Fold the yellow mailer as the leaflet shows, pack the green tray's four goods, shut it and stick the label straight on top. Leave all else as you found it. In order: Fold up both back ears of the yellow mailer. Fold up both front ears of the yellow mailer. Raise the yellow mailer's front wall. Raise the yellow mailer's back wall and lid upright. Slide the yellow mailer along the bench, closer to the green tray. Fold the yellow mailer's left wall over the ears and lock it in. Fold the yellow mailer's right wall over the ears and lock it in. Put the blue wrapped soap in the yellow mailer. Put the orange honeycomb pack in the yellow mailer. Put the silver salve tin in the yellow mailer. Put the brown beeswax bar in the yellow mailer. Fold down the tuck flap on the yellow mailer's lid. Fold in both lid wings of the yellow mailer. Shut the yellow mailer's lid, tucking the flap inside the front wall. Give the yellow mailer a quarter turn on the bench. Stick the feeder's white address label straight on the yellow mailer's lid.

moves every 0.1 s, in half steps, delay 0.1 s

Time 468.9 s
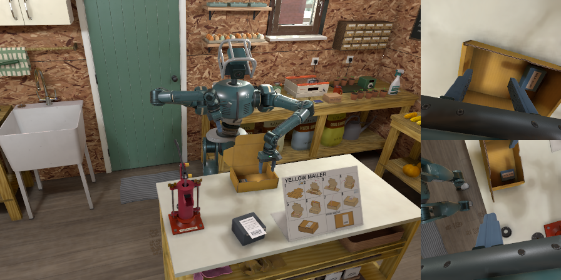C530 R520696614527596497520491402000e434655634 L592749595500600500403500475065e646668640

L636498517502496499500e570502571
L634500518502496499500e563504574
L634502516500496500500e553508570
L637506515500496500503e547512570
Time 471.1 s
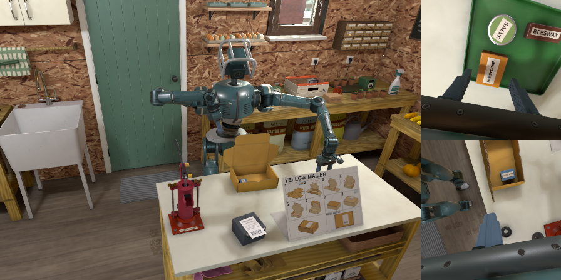C530 R520696614527596497520491402000e434655634 L675759603500600500406500467068e673676673

L501558498
L501560498
L501538498
L500518500
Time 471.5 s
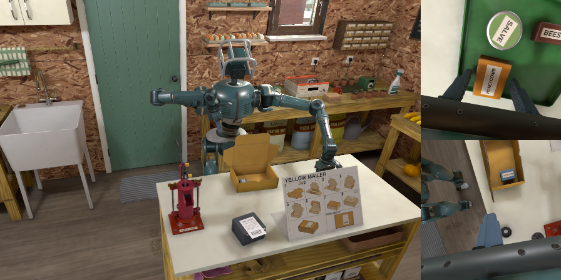C530 R520696614527596497520491402000e434655634 L675769603500600500406500467068e672680670

L500506500
hold
L500500500500502500495
hold
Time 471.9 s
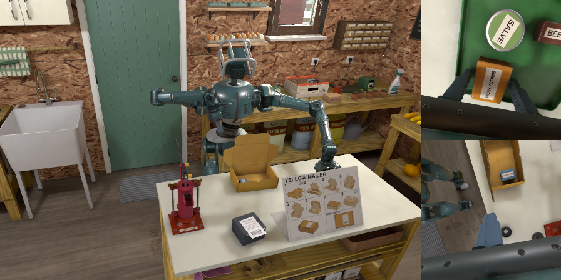C530 R520696614527596497520491402000e434655634 L675771603500600500406500467068e671681669

L501500502500500500495
L500500500500500500495
L500500500
L500500500500500500495
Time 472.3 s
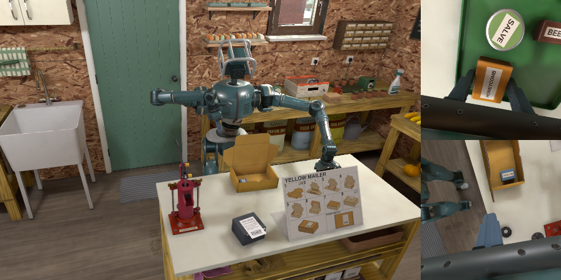C530 R520696614527596497520491402000e434655634 L675771603500600500405500468058e672681669

hold
L500500500500500500495
hold
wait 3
L500472500
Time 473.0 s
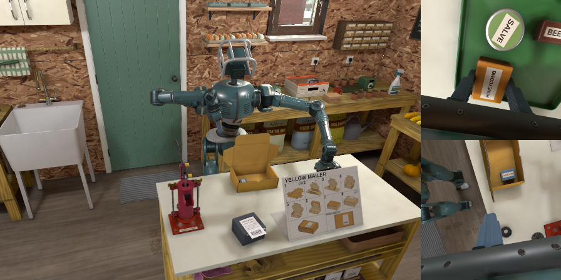C530 R520696614527596497520491402000e434655634 L675771603500600500405500468053e672681669

Re502500499 L498440501e507470517
L485412500e508460521
L467406501
L430430501500502500500
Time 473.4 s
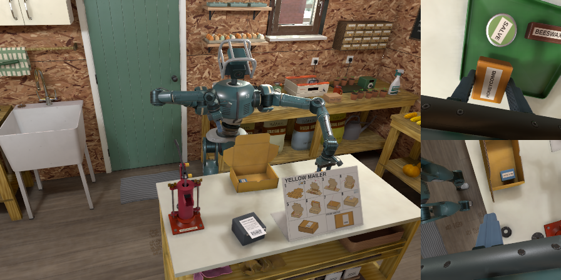C530 R520696614527596497520491402000e434655634 L674760603500600500405500468053e673676672

L394464501500504500500
L375482500502506499500e489482476
L371486500502506499500e484480465
L367486501500506500500e480486458
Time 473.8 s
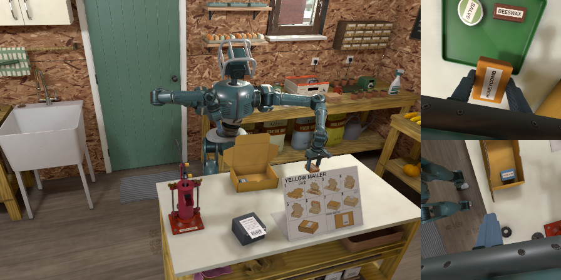C530 R520696614527596497520491402000e434655634 L654749603500600500405500470053e673672672

L370486502500506500500e474484451
L370488502500506500500e468484445
L367490501501506502500e459486437
L367496501501504502500e452488433
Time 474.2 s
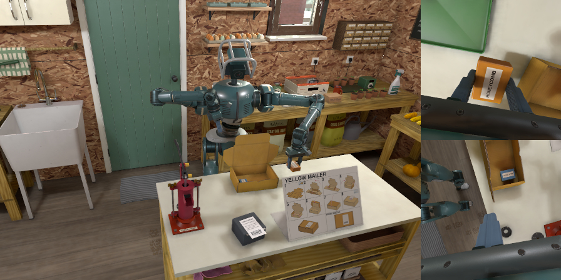C530 R520696614527596497520491402000e434655634 L626747604501600500403501474053e667668662

L369498500500504500500e439492426
L371500500500506500500e433494428
L379506499e431498434
L419538500498504501500
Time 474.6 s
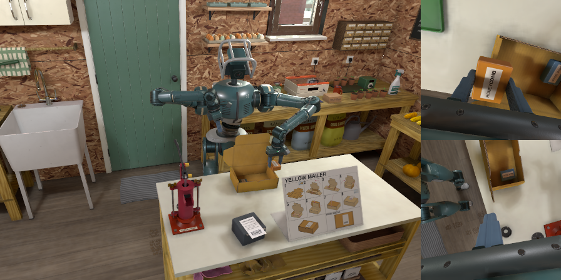C530 R520696614527596497520491402000e434655634 L598746604501600500402501478053e654666647

L461572501
L489594499
L499598498
L501576498e488540489
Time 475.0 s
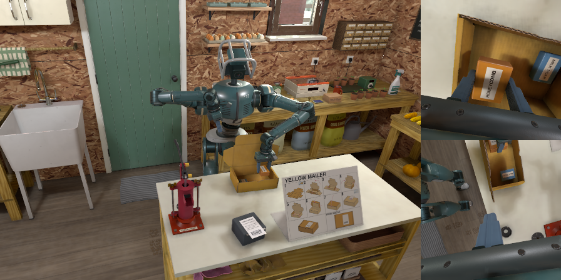C530 R520696614527596497520491402000e434655634 L586759605500600500402500480053e645673638

L502548499500500500510e491520492
L500522500500500500507
hold
hold
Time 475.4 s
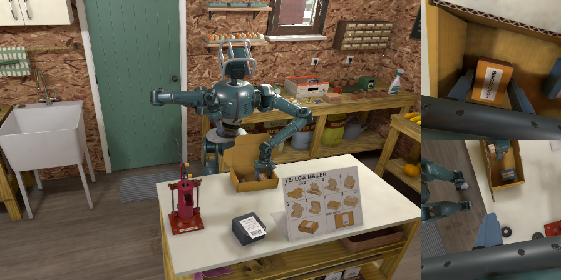C530 R520696614527596497520491402000e434655634 L586771605500600500402500480063e643679637

hold
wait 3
L502500501
hold
hold
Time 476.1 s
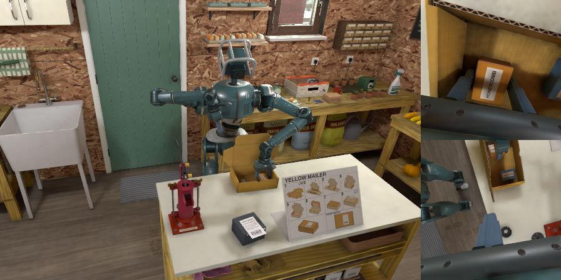C530 R520696614527596497520491402000e434655634 L586771605500600500402500480060e643679637

hold
L500446500
L504396499500498500500
L526394495500490500500
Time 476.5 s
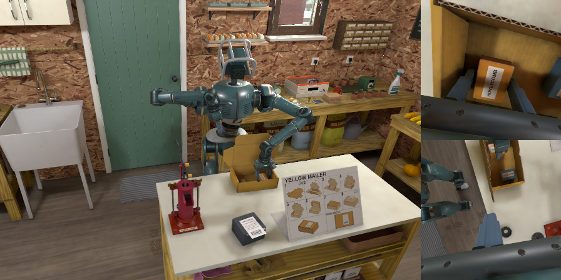C530 R520696614527596497520491402000e434655634 L586767605500600500402500480060e644677637

L554422491500482500504e540456536
L587456485501470502500e551476548
L615482480501460502505e558492556
L626496476502456499500e550504552
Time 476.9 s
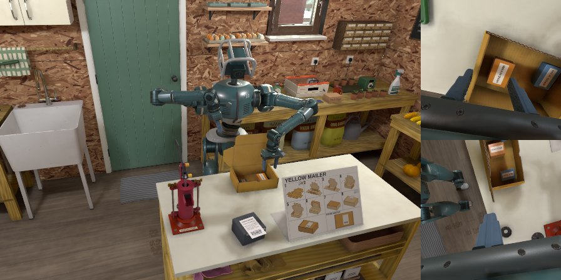C530 R520696614527596497520491402000e434655634 L597750602500600499406500467064e653668645

L626496474500456500500e543504550
L624500477500456500500e535506544
L626502476500454500500e530510539
L626504474500456500500e520512526
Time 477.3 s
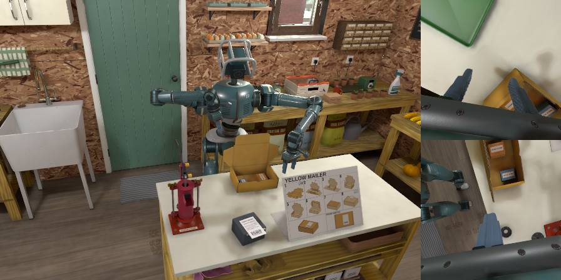C530 R520696614527596497520491402000e434655634 L624749597500600500421500438066e663669656

L626506474500456500500e513510517
L624508477499456498500
L624508477499456498500
L624508475500456500500
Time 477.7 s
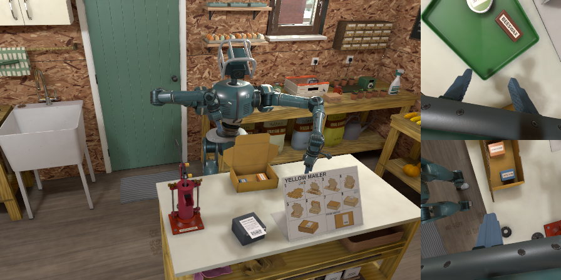C530 R520696614527596497520491402000e434655634 L651750591500600500446500416066e666671660

L621512473500456500500
L600532480499464498500
L570548484498476499500e478532467
L537538491499488498500e482524474
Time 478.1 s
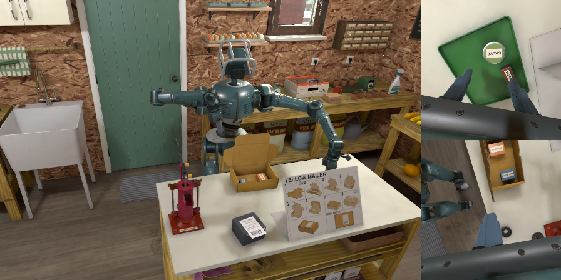C530 R520696614527596497520491402000e434655634 L676754586499600501474500403066e664678657

L513514494499496498500
hold
hold
hold
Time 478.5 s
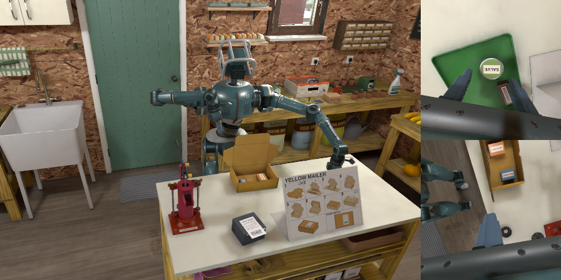C530 R520696614527596497520491402000e434655634 L681759585500600500480500402066e662681654

hold
L504532499
L508562498
L506564498
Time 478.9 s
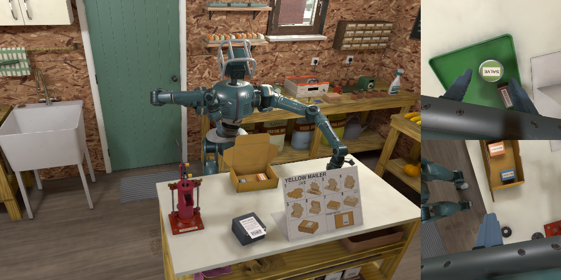C530 R520696614527596497520491402000e434655634 L682763585500600500480500402066e661682653

L504544499
L500522500
hold
hold
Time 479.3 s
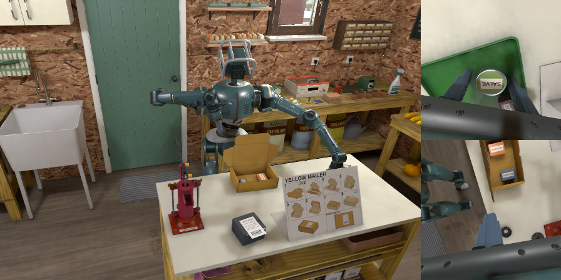C530 R520696614527596497520491402000e434655634 L682771585500600500480500402066e658689650

L500498500500500500495
hold
L500500500500500500495
hold
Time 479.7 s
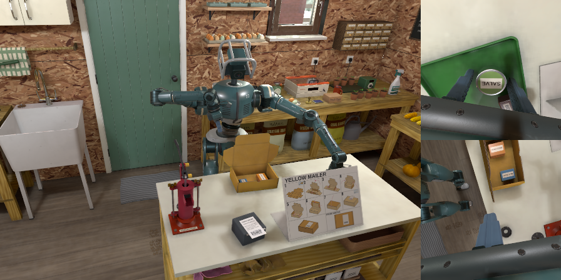C530 R520696614527596497520491402000e434655634 L682771585500600500480500402057e658689650

L500500500500500500495
hold
L500500500500500500495
hold
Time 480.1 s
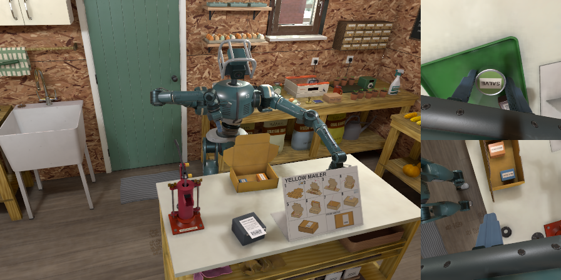C530 R520696614527596497520491402000e434655634 L682771585500600500480500402051e658689650

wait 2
L500468500500500500495
L498436501e517452516
L484412502500498500500
L460410507500496500500
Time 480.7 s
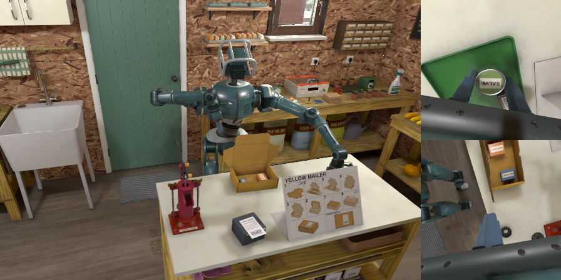C530 R520696614527596497520491402000e434655634 L682765585500600500480500402050e660684652

L422434512500490500500
L386468516502488499500
R500500500 L367486515502486499500e502468508
L361488515501486502500e495472497
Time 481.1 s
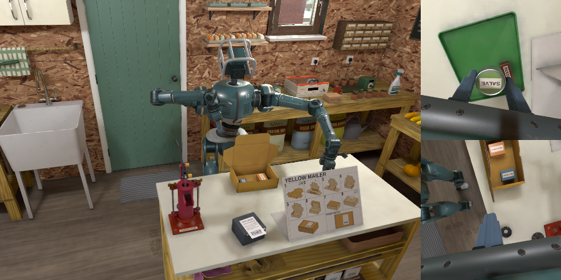C530 R520696614527596497520491402000e434655634 L667751587501600500486500401050e665674659

L359488516501486502500e488476487
L363488516500486500500e481480476
L363490516500484500500e474484468
L361492517501484502500e466484460
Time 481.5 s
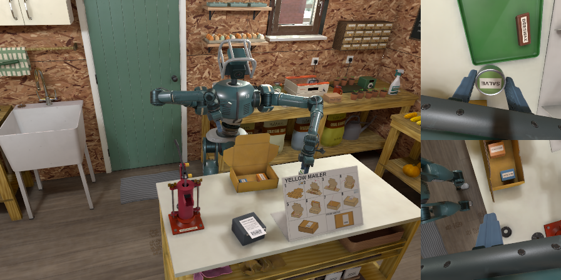C530 R520696614527596497520491402000e434655634 L637748590501600499496499400050e663668656

L363494514501486502500e455486451
L363498514500486500500e448486448
L363500516500484500500e441490446
L361498517500484500500e432492445
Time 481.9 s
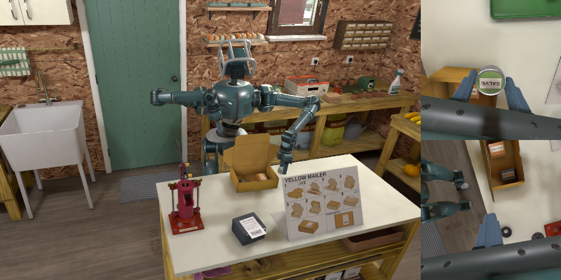C530 R520696614527596497520491402000e434655634 L608747594501600500507500400050e654665647

L365500516501486502500e421496443
L371506514501486502500e419500448
L407536510500490500500e432514459
L445568505500494500500
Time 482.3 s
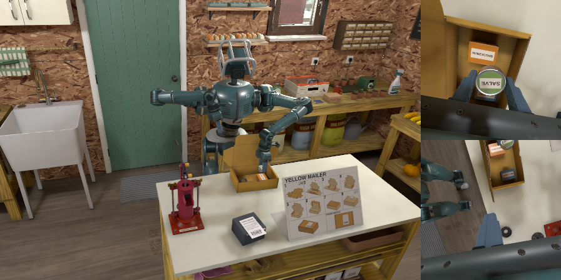C530 R520696614527596497520491402000e434655634 L579747598500600500517500402050e637664635

L480594502
L496602499
L501582498498500501500
L501552498498500501510
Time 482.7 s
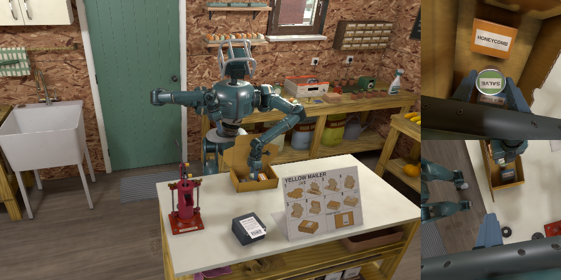C530 R520696614527596497520491402000e434655634 L572765599500600501520501402050e629674630

L500524500498500501507e495510497
Le493496498
hold
hold
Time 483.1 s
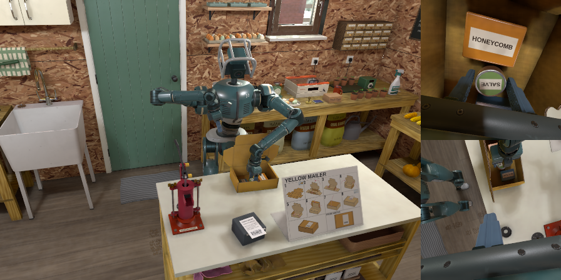C530 R520696614527596497520491402000e434655634 L572772599500600500520500402057e628678629

hold
hold
L500446500
L504396499500502500503
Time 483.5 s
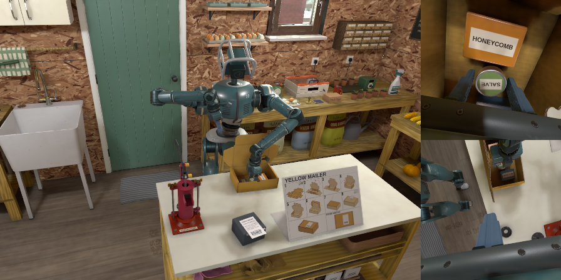C530 R520696614527596497520491402000e434655634 L572772599500600500520500402057e628677629

L524390495500510500500
L547418491502520499508e543454527
L582452481502534499500e556474534
L609482473502546499506e565496539
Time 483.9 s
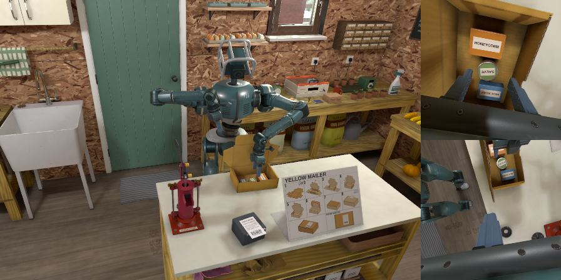C530 R520696614527596497520491402000e434655634 L577752598500600500513500401067e635667633

L625496470502552499500e566510541
L627498470502554499506e560510543
L624496469500554500500e551510540
L622496469500554500503e544512537
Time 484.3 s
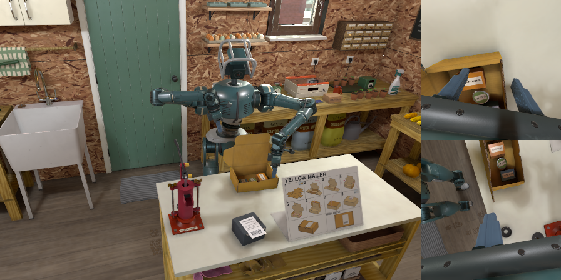C530 R520696614527596497520491402000e434655634 L602749591500600500477500403079e649667642

L624500469500554500500e537514533
L626504468500556500500e528518525
L622506469500556500500e520520517
L622508469500554500500e511522509
